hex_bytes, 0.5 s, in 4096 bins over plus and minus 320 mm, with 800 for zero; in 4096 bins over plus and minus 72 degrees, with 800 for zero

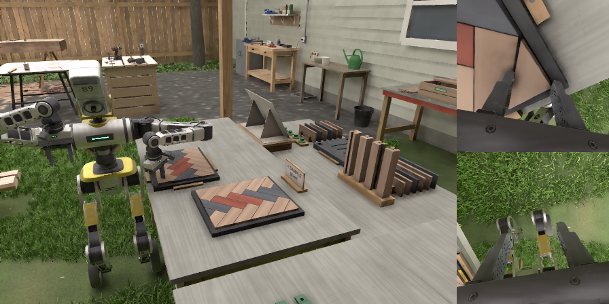R -635 511 1072, 0 100 1, -94 0 -34, 59. L -324 709 1271, 5 99 9, -43 11 -90, 47. Base. Camera 749, 0 41 91, 100 1 0

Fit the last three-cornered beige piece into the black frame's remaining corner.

8008008008008008007598008008018008008006F2800800800
